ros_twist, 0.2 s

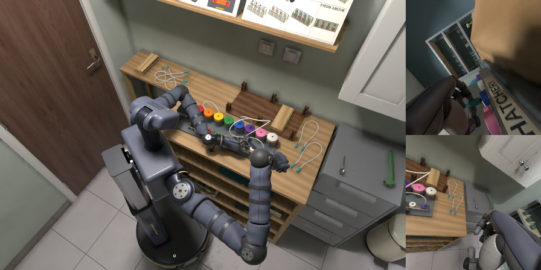R 422 -325 1229, 0 0 -100, 100 1 0, 15, tips 17 26 107, 17 68 108, 6 44 74, -10 40 66, -21 39 59. L 549 -19 949, 99 3 -15, -3 100 -1, 0, tips 17 -37 104, 19 -56 107, 6 -45 63, -10 -43 56, -22 -42 51. Base. Camera -63 -646 2204, 27 51 -81, 86 -50 -3

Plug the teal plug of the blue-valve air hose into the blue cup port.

right_twist: {linear: {x: 0.000, y: 0.000, z: 0.000}, angular: {x: 0.00, y: 0.00, z: 0.00}}
right_gripper: {position: 0.015}
right_thumb: {thumb_x: 0.000, thumb_y: 0.000, thumb_z: 0.000}
right_index: {index_x: 0.000, index_y: 0.000, index_z: 0.000}
right_middle: {middle_x: 0.000, middle_y: 0.000, middle_z: 0.000}
right_ring: {ring_x: 0.000, ring_y: 0.000, ring_z: 0.000}
right_little: {little_x: 0.000, little_y: 0.000, little_z: 0.000}
left_twist: {linear: {x: -0.009, y: 0.009, z: -0.026}, angular: {x: 0.00, y: 0.00, z: 0.00}}
left_gripper: {position: 0.000}
left_thumb: {thumb_x: 0.000, thumb_y: -0.006, thumb_z: -0.001}
left_index: {index_x: 0.000, index_y: 0.005, index_z: -0.005}
left_middle: {middle_x: 0.000, middle_y: 0.000, middle_z: 0.000}
left_ring: {ring_x: 0.000, ring_y: 0.000, ring_z: 0.000}
left_little: {little_x: 0.000, little_y: 0.000, little_z: 0.000}
cmd_vel: {linear: {x: 0.000, y: 0.000}, angular: {z: 0.00}}
